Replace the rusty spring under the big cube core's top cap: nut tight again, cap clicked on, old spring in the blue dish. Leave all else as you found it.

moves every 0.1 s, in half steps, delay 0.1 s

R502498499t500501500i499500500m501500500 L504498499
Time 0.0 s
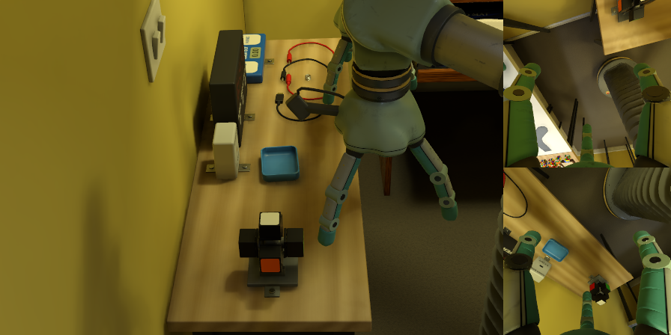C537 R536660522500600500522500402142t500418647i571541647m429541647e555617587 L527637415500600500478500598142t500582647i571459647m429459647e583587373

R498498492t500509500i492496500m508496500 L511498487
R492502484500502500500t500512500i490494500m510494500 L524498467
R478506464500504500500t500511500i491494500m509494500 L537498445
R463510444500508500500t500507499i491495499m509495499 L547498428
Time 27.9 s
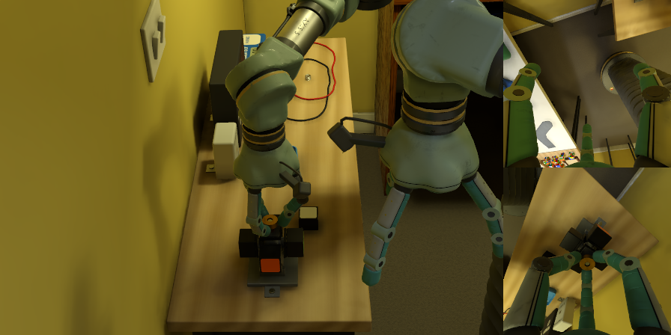C537 R495687465500600500400500497023t500481647i518509647m483509646e538612519 L537637399500600500478500598142t500582647i571459647m429459647e596587360

R503498503500624500500m499501500
R503498503500640500500t500498500
R503498503500646500500i501501500m499501500
R505498503500648500500
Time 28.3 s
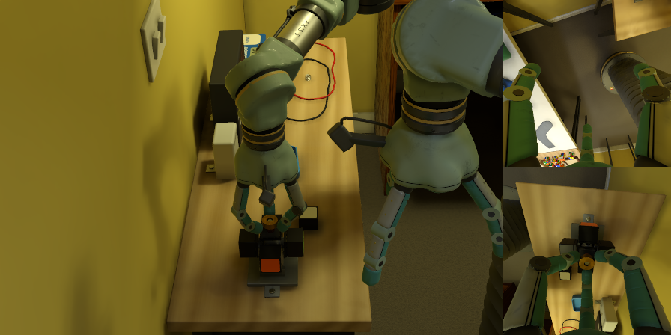C537 R495687465500600500418500557027t500478646i519511647m482510646e538614520 L537637399500600500478500598142t500582647i571459647m429459647e596587360

R503498503500648500500
R503498503501648502500
R502496501501650502500
R503498503501650502500
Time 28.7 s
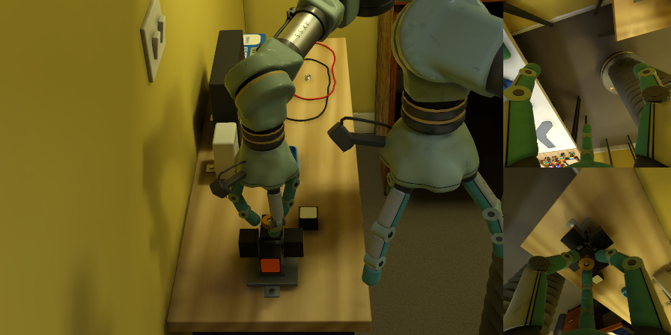C537 R495687465500600500485500599029t500477646i520511647m481511646e538615520 L537637399500600500478500598142t500582647i571459647m429459647e596587360

R504498501498648501500
R503498503498648501500
R503496503500648500500
R503496503500650500500e503522495
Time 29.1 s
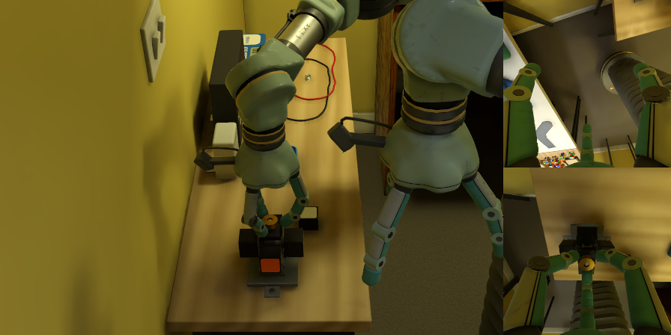C537 R495687465500600500561500579029t500477646i520511647m481511646e538617521 L537637399500600500478500598142t500582647i571459647m429459647e596587360

R504498501500650500500
R504498501500648500500
R502498501500648500500
R503498503500648500500
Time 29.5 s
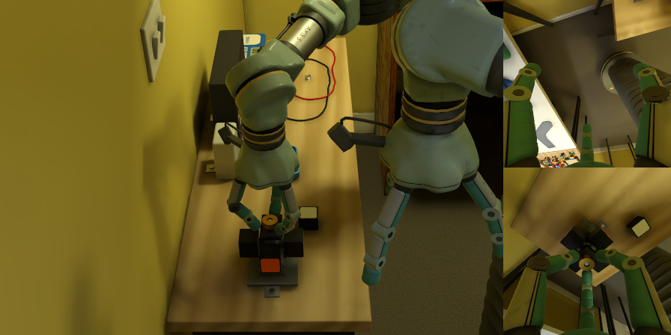C537 R495687465500600500599500510029t500477646i520511647m481511646e538619521 L537637399500600500478500598142t500582647i571459647m429459647e596587360

R503498503500648500500
R503496503500650500500
R503496503500650500500
R503498503500650500500
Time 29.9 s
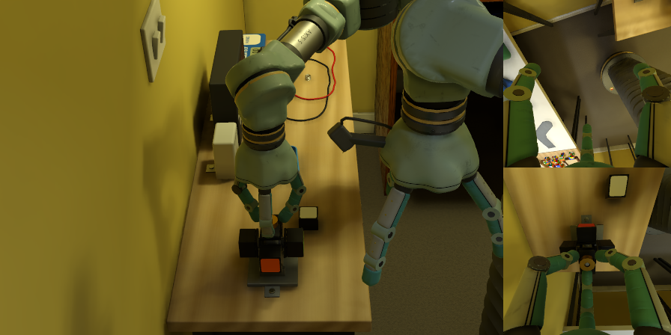C537 R495687465500600500576500435029t500477646i520511647m481511646e538622521 L537637399500600500478500598142t500582647i571459647m429459647e596587360

R502498501500648500500
R502498501500648500500e505528488
R502496501500648500500
R503498503500642500500t500504500i496498500m503499500
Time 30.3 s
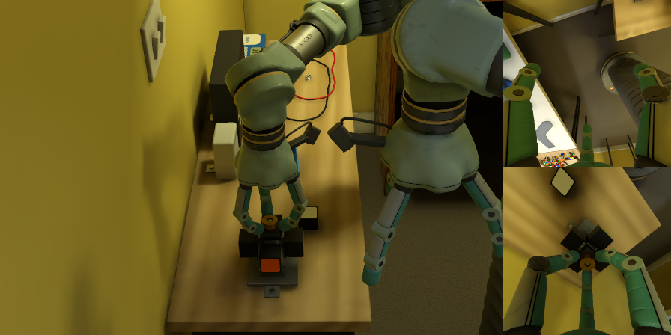C537 R495687465500600500505500400029t500477646i520511647m481511646e538625521 L537637399500600500478500598142t500582647i571459647m429459647e596587360

R503496503500604500500t500505500m503498500
Ri496497500
Rt500505500i495497500m503498500
R502498501501498502500t500505500i499500499m503498500
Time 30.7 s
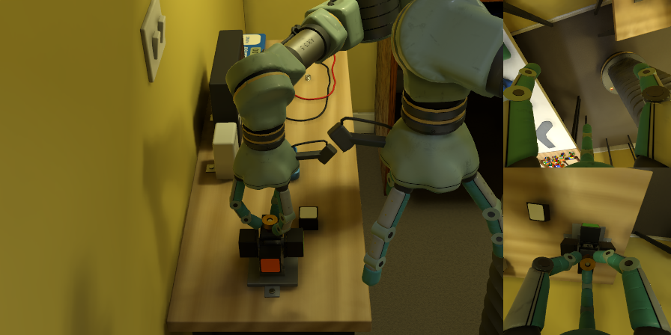C537 R495687465500600500453500412022t500482647i517509647m483510646e539628521 L537637399500600500478500598142t500582647i571459647m429459647e596587360

R502498501500456500500t500501500i497499499m501500500
R502498501500410500500t500505497i491495496m507496497
R502498501500376500500t500510494i486491492m512493493
R503496503500360500500t500509495i488492493m511494494
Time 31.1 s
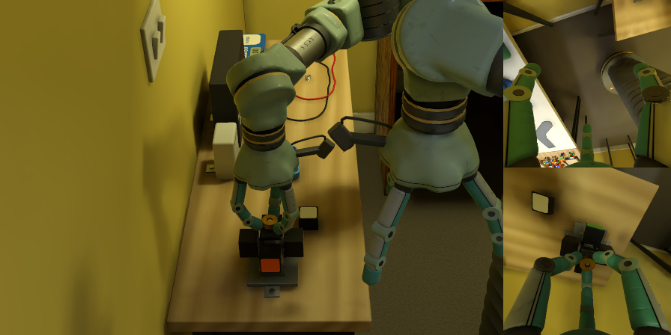C537 R495687465500600500478500403019t500483647i515509647m484509646e539627520 L537637399500600500478500598142t500582647i571459647m429459647e596587360

R503496503500354500500i489493494
R503496503500352500500m511496495
R503496503498352501500
R503496503498352501500i490492495
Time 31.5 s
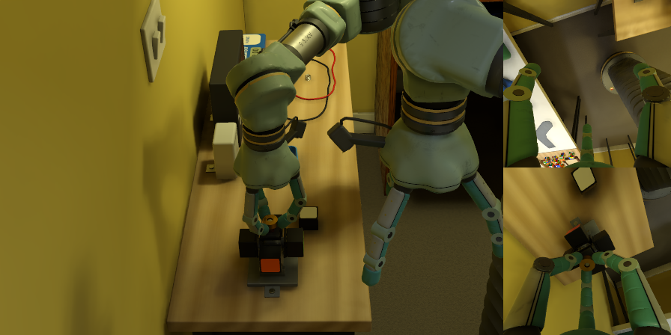C537 R495687465500600501554500416019t500483646i514509646m484508646e538624521 L537637399500600500478500598142t500582647i571459647m429459647e596587360

R503496503500352500500
R502496501500352500500
R502496501500350500500
R503496503500350500500t500510496i489491494m513495494
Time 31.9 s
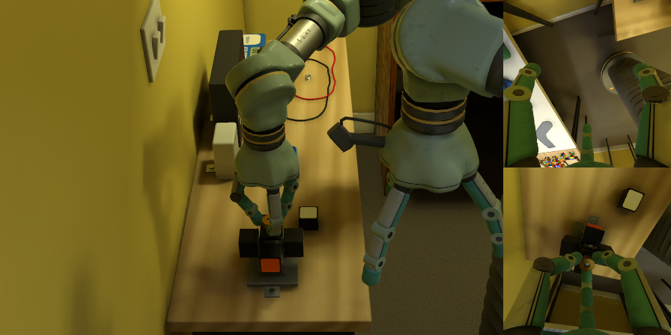C537 R495687465500600500598500480019t500483646i515509646m484508646e538620521 L537637399500600500478500598142t500582647i571459647m429459647e596587360

R503496503500350500500t500511495i487490493m515494493
R503496503500352500500t500513494i485490491m516493491e502496491
R503496503500352500500t500512495i487491493m514494493
R503496503500352500500t500513494i485490491m515493492
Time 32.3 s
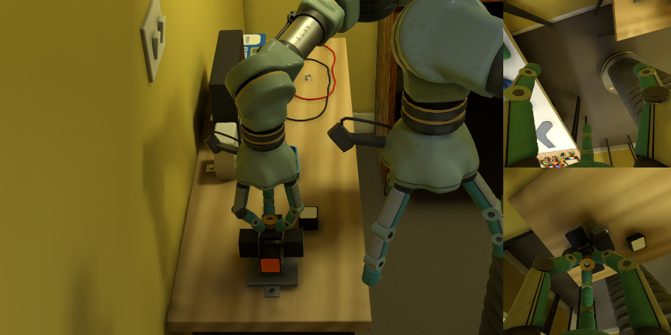C537 R495687465500600500582500558018t500483646i515508646m485508646e538618520 L537637399500600500478500598142t500582647i571459647m429459647e596587360

R503496503500350500500
R503496503500350500500
R503496503500350500500
R503496503500352500500
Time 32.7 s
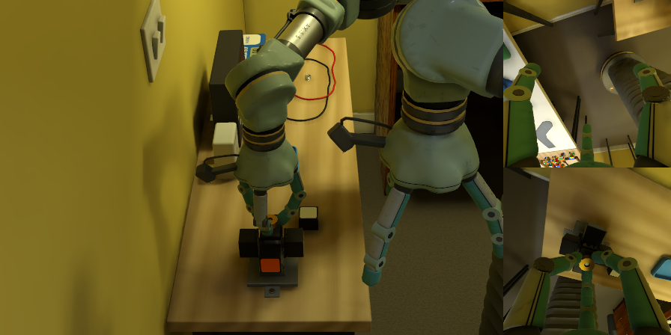C537 R495687465500600501514499599018t500483646i515508646m485508646e538616520 L537637399500600500478500598142t500582647i571459647m429459647e596587360

R503496503500352500500
R503496505500352500500
R503496505500350500500
R503496505500350500500
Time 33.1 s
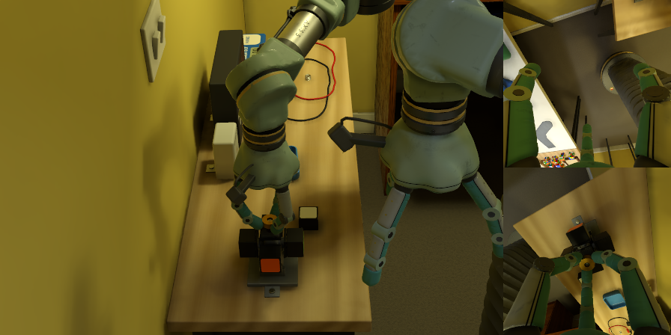C537 R495687465500600500438499579018t500483646i515508646m485508646e538614520 L537637399500600500478500598142t500582647i571459647m429459647e596587360

R503496503500350500500
R503496503500358500500
R503496503500396500500
R503496503500440500500t500511495i487492493m512494494
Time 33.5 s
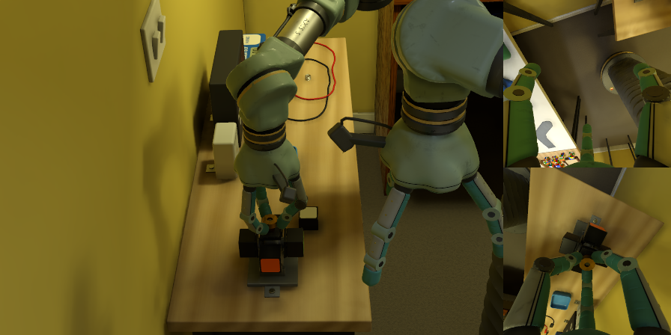C537 R495687465500600500401500511018t500483646i515508646m485509646e538612520 L537637399500600500478500598142t500582647i571459647m429459647e596587360

Rt500509496i490494495m509495495
hold
hold
Ri489493494m510495495
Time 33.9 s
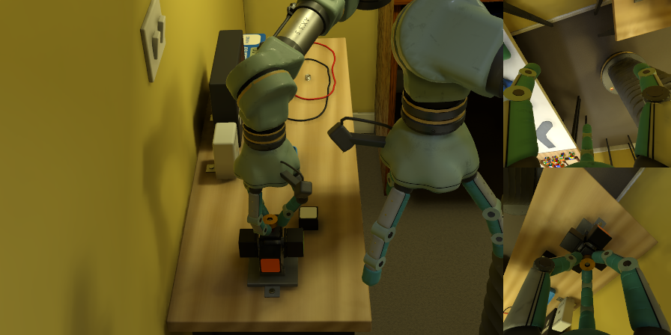C537 R495687465500600500400500493019t500483646i515508647m485509646e538612519 L537637399500600500478500598142t500582647i571459647m429459647e596587360

Rt500507497i492494496m508496496
Rt500502499i497498499m503499499
R503496503500510500500t500499500i501500500m499500500
R503496503500546500500t500498500i502501500m498501500
R503496503500590500500t500497500i503502500m497502500
R503496503500622500500t500497500m497502500
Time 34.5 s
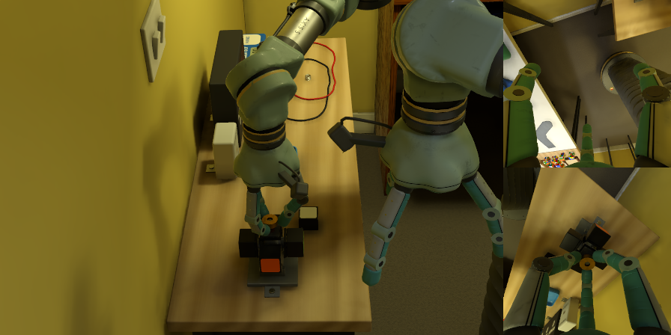C537 R495686465500600500400500506023t500481647i518509647m483509646e538612519 L537637399500600500478500598142t500582647i571459647m429459647e596587360

R503496503500638500500m499501500e498518494
R503498503500642500500t500498500i501501500
R503498503498644501500m500500501
R503498503500644500500
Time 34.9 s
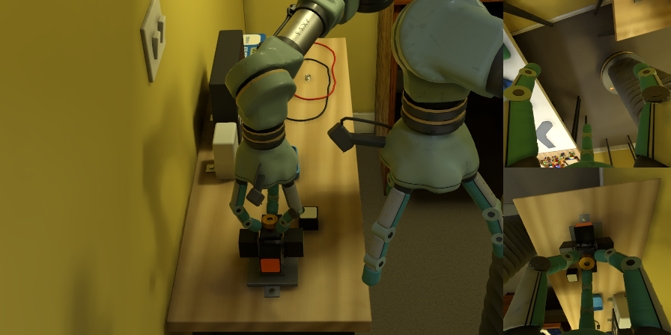C537 R495686465500600500430500571028t500478647i519511647m481511646e538613520 L537637399500600500478500598142t500582647i571459647m429459647e596588360

R503496503500644500500m499501500
R502496501500646500500
R504496501500646500500
R503496503500646500500
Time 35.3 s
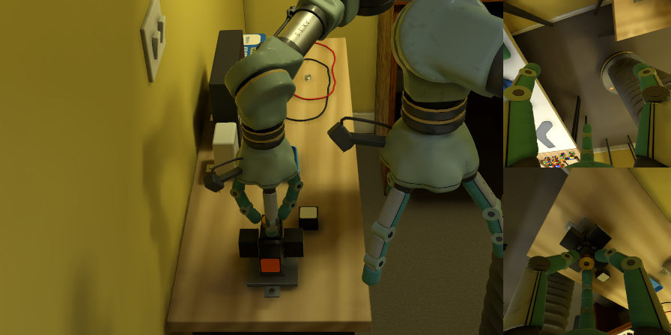C537 R495686465500600500501500600029t500477647i520511647m480511646e538615520 L537637399500600500478500598142t500582647i571459647m429459647e596588360

R503496503500644500500
R503496503501644502500e501524496
R503496503500644500500
R503496503500646500500
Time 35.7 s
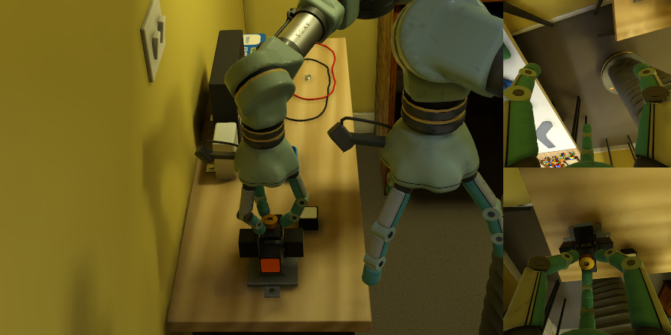C537 R495686465500600500572500570029t500477647i520511647m480512646e538616520 L537637399500600500478500598142t500582647i571459647m429459647e596588360

R503496503500646500500
R502496501500646500500
R502498501501644502500
R502496501501644502500
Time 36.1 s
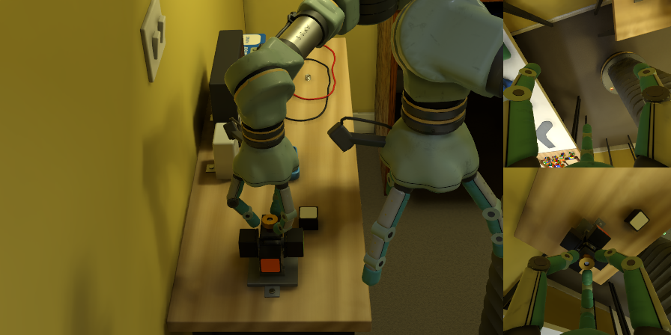C537 R495686465500600500600500498029t500477647i520511647m480512646e538619521 L537637399500600500478500598142t500582647i571459647m429459647e596588360

R505496503500644500500
R503496503500646500500
R503496503500646500500
R503496503500646500500
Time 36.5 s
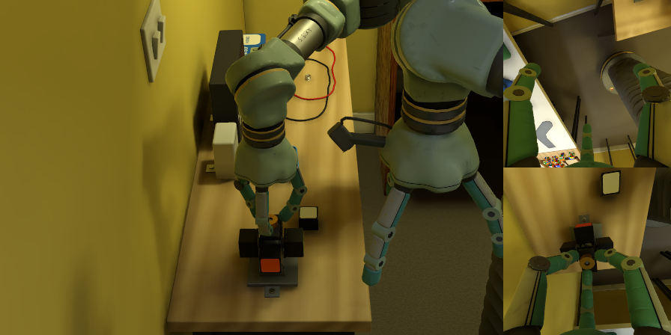C537 R495686465500600500569500427029t500477647i520511647m480512646e538621521 L537637399500600500478500598142t500582647i571459647m429459647e596588360

R502496501500638500500t500504500i495498499m503498500
R503498503500600500500t500505500m504498500
Rt500505500i495497500m504498500
Rt500505500i499500500m504498500
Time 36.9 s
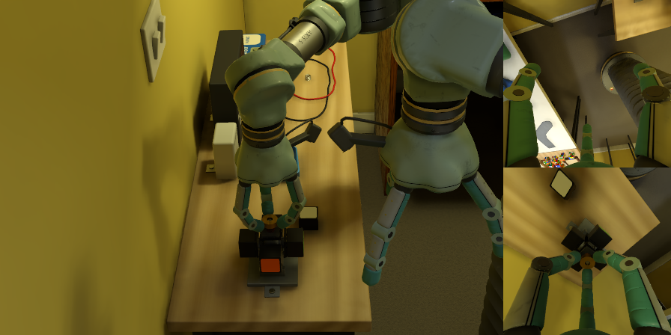C537 R495686465500600500508500400023t500481647i517509647m483510646e538624521 L537637399500600500478500598142t500582647i571459647m429459647e596588360

R502496501498500501500t500505500i500501500m499500500
R502498501500458500500t500503499i495498498m503498499
R502498501500414500500t500505497i490495495m507495496
R502496501500380500500i491495496
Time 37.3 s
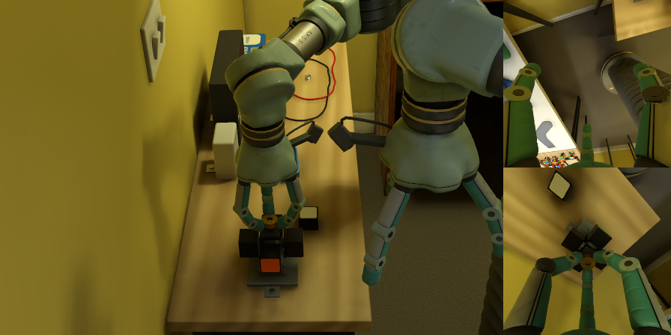C537 R495686465500600500513500401020t500483647i516510647m483510647e538624521 L537637399500600500478500598142t500582647i571459647m429459647e596588360

R502496501500364500500m507497497
R502496501498358501500i493495497
R502496501498356501500i494495497
R503496503498354501500
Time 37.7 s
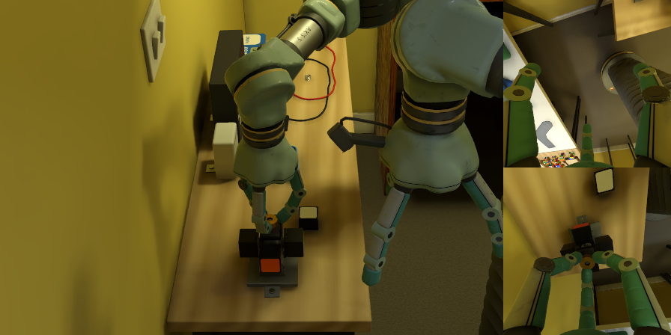C537 R495686465500600500576500435020t500483647i515509647m484509646e538621521 L537637399500600500478500598142t500582647i571459647m429459647e596588360

R503496503500354500500
R505496503500354500500
R504496501500354500500m508498497e504496493
R505496503500354500500
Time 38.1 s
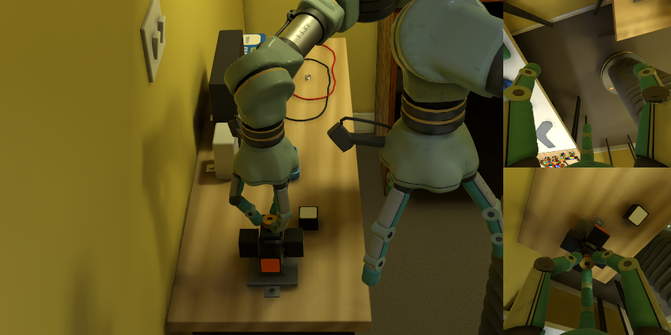C537 R495686465500600500600500508020t500483647i515509646m483509646e538618521 L537637399500600500478500598142t500582647i571459647m429459647e596588360

R505496503500354500500
R505498503500354500500t500506497i493495497
R503496503500354500500t500507496i492495496m509497496
R503496503500356500500t500508496i490495495
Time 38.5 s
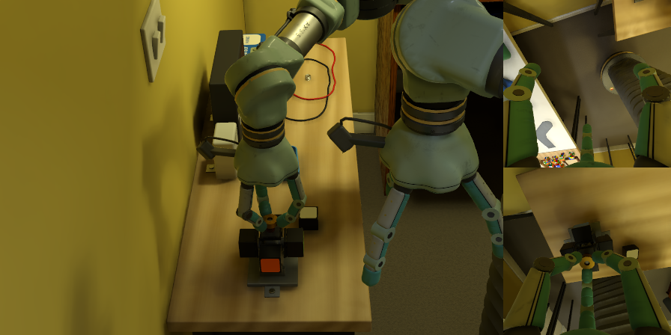C537 R495686465500600500564500577019t500483647i516508646m484509646e538617521 L537637399500600500478500598142t500582647i571459647m429459647e596587360

R503496503500356500500m509497496
R503496503498356501500
R503496503500354500500
R503496503500354500500
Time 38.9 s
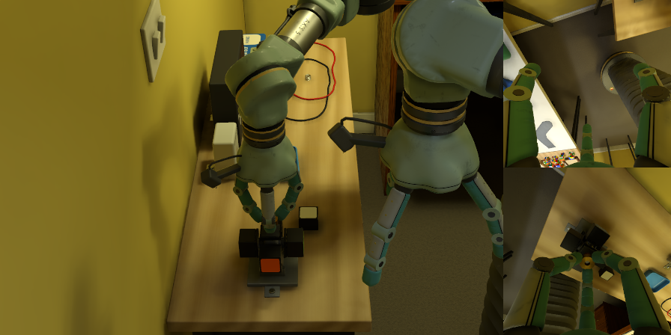C537 R495685465500600500490500600019t500483646i516508646m485510646e538614520 L537637399500600500478500598142t500582647i571459647m429459647e596587360

R503496503500354500500
R503496503500354500500
R503496505500354500500
R503498503500354500500
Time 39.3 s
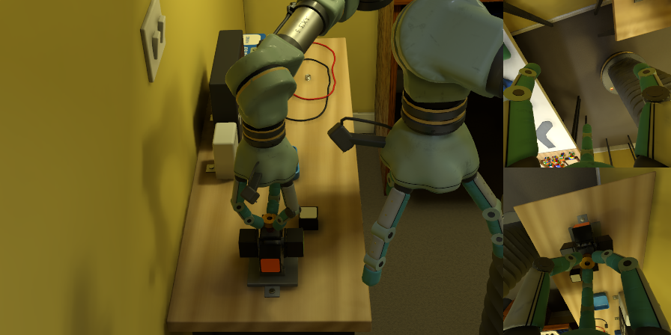C537 R495685465500600500422500563019t500483646i516508646m485510646e538612520 L537637399500600500478500598142t500582647i571459647m429459647e596587360

R503496503500362500500
R501492504500400500500
R501484504500442500500m508495496
R503476503
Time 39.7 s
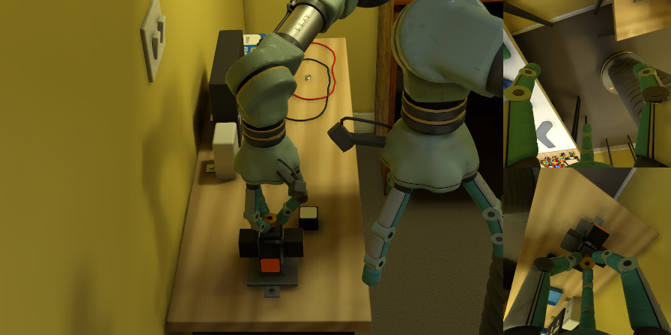C537 R495685465500600500400500500019t500483646i516508646m485510646e538611519 L537637399500600500478500598142t500582647i571459647m429459647e596587360

R503470503
R505466503
R503464503t500506498i491496497m507496497
R503472503t500505498i493497497m506497497
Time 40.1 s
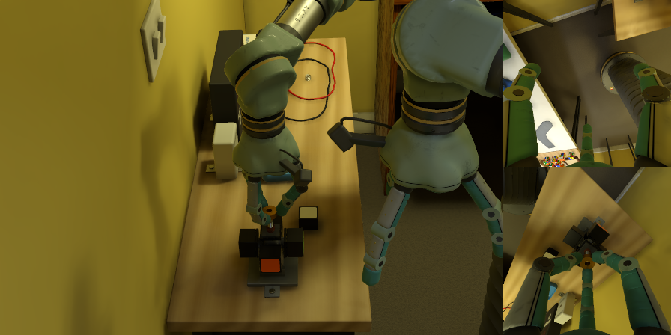C537 R495681465500600500400500493019t500483646i516508646m485510646e538608520 L537637399500600500478500598142t500582647i571459647m429459647e596587360

hold
hold
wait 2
R503490510
R502486522
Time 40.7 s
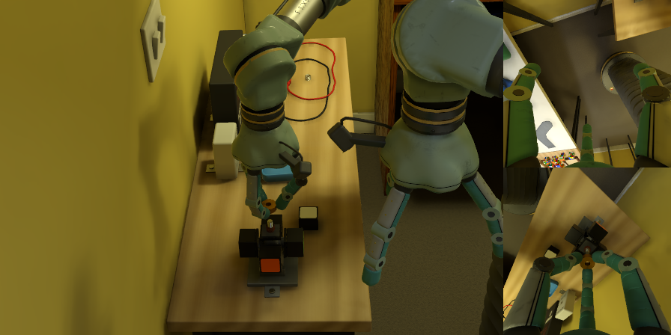C537 R495678465500600500400500494019t500483646i516508647m484510646e538606520 L537637399500600500478500598142t500582647i571459647m429459647e596587360

R499490546
R497500569e494506557
R495518592e493520578
R494536605e495528586
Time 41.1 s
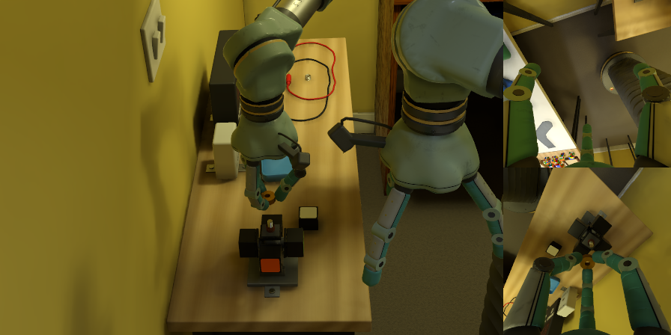C537 R495677470500600500400500494019t500483646i516508647m484510646e538605525 L537637399500600500478500598142t500582647i571459647m429459647e596587360

R494558611
R494574605
R496590590
R498596573
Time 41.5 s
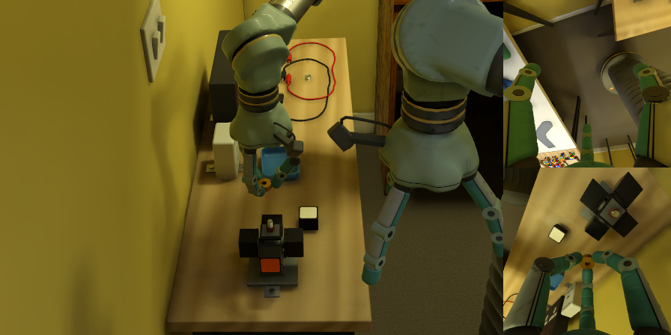C537 R493685487500600500400500494019t500483646i516508647m484510646e537610540 L537637399500600500478500598142t500582647i571459647m429459647e596587360

R499594552
R500586533
R501572518
R503558510
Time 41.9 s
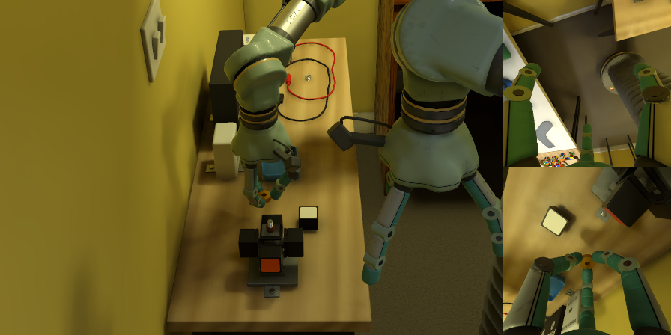C537 R492701496500600500400500493019t500483646i516508647m484510646e538619546 L537637399500600500478500598142t500582647i571459647m429459647e596587360

R503540503
R504524501t500503499i494497498m504497498
R502510501t500501499i498499499m502499499
Rt500499500i501500500m499500500
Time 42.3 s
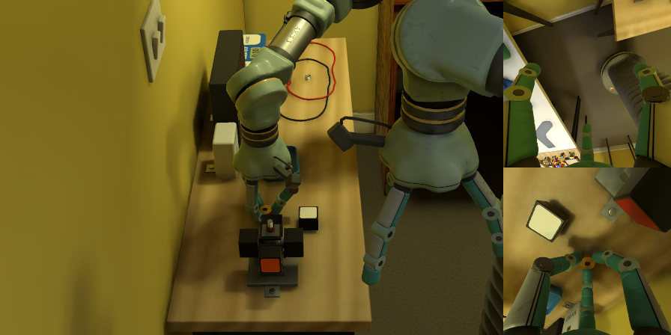C537 R492709497500600500400500494020t500483646i516509647m484510646e538624545 L537637399500600500478500598142t500582647i571459647m429459647e596588360

R502500501t500498500i502501500m498501500
Rt500497500i503502500m497502500
Rt500496500i503502500m497502500
Rt500496500i503502500m498501500
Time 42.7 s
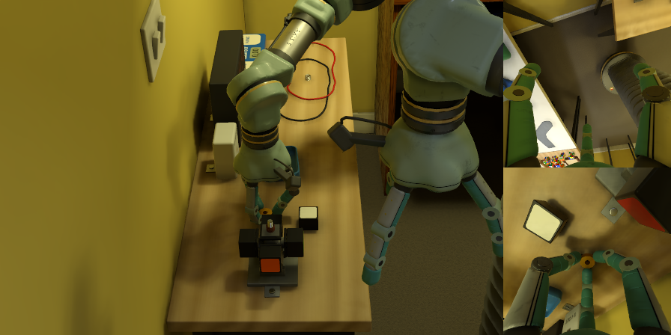C537 R492709497500600500400500494024t500481646i518510647m482511646e538624545 L537637399500600500478500598142t500582647i571459647m429459647e596587360

hold
Rm499500500
Rt500499500
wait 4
R504496499
hold
hold
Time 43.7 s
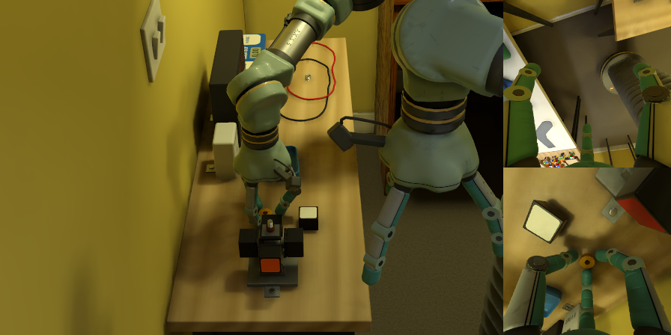C537 R492709497500600500400500494031t500476646i521511647m480512646e538624545 L537637399500600500478500598142t500582647i571459647m429459647e596587360

hold
R502484501
R502468501
R502440499500504500500
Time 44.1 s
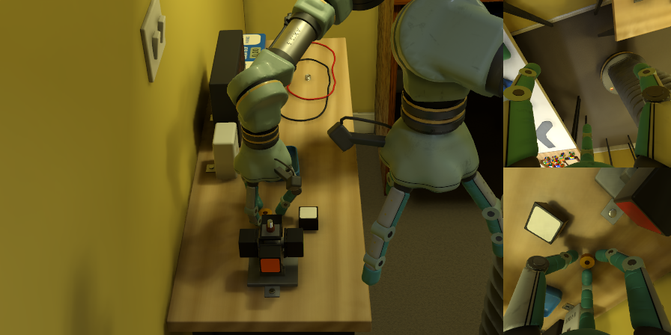C537 R492709497500600500400500493031t500476646i521511647m480512646e538624545 L537637399500600500478500598142t500582647i571459647m429459647e596588360

R502416493500510500500t500504500i496498499m503498500
R504394476500516500500t500505500m504498500
R507386455500522500500t500501500i498499499m501500500
R511390429500524500500t500503499i494497498m505497498
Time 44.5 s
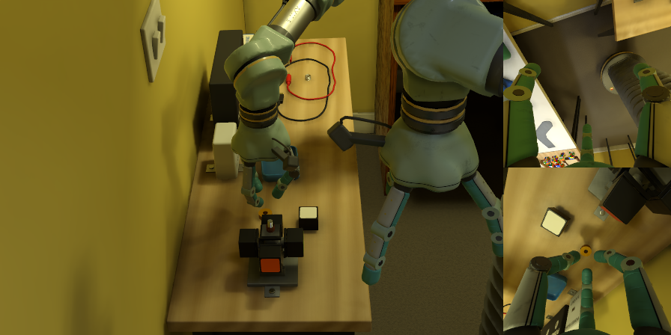C537 R492696495500600500400500499025t500480646i518510646m482510646e538617546 L537637399500600500478500598142t500582647i571459647m429459647e596587360

R512402410500524500500t500501500i499500500m501499500
R512422396500524500500t500503499i497499499m503498499
R513442389500524500500t500506498i494497497m506496497
R512464396500522500500t500499501i502501501m499501501
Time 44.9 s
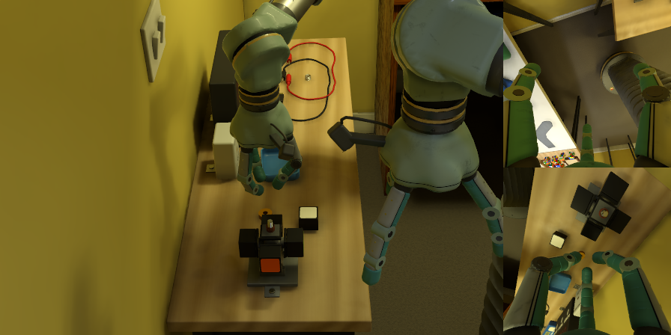C537 R494681481500600500401500512019t500482646i515509645m485509645e537608537 L537637399500600500478500598142t500582647i571459647m429459647e596587360

R511484408500518500500t500501500i499499500m501499500
R510498433500512500500t500497501i504502502m497502502
R507508457498508501500
R505508480t500498501
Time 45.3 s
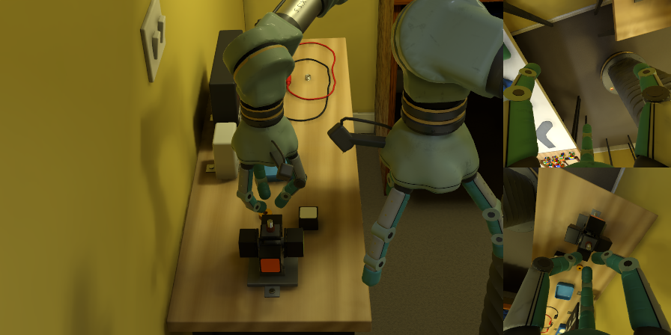C537 R495679466500600501402500522019t500482646i515508646m485508646e538607523 L537637399500600500478500598142t500582647i571459647m429459647e596587360

hold
R502500499
hold
hold
hold
